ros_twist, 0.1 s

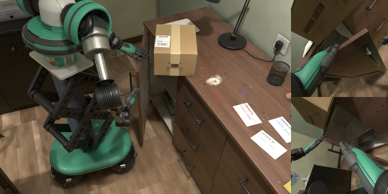R 177 -194 702, 23 97 10, 93 -19 -31, 30, tips 55 104 74, 27 144 97, 4 153 102, -18 145 97, -40 123 85. L 363 -75 741, 11 9 -99, -79 62 -3, 28, tips 54 -105 72, 27 -143 97, 4 -153 102, -17 -144 98, -40 -123 85. Camera -499 -1064 1764, 49 50 -71, 69 -72 -3

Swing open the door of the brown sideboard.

right_twist: {linear: {x: 0.057, y: -0.039, z: 0.057}, angular: {x: 0.41, y: 0.02, z: -0.11}}
right_gripper: {position: 0.030}
right_thumb: {thumb_x: 0.000, thumb_y: 0.000, thumb_z: 0.000}
right_index: {index_x: 0.000, index_y: 0.000, index_z: 0.000}
right_middle: {middle_x: 0.000, middle_y: 0.000, middle_z: 0.000}
right_ring: {ring_x: 0.000, ring_y: 0.000, ring_z: 0.000}
right_little: {little_x: 0.000, little_y: 0.000, little_z: 0.000}
left_twist: {linear: {x: -0.051, y: 0.057, z: 0.008}, angular: {x: 0.07, y: 0.05, z: -0.05}}
left_gripper: {position: 0.029}
left_thumb: {thumb_x: 0.000, thumb_y: 0.000, thumb_z: 0.000}
left_index: {index_x: 0.000, index_y: 0.000, index_z: 0.000}
left_middle: {middle_x: 0.000, middle_y: 0.000, middle_z: 0.000}
left_ring: {ring_x: 0.000, ring_y: 0.000, ring_z: 0.000}
left_little: {little_x: 0.000, little_y: 0.000, little_z: 0.000}
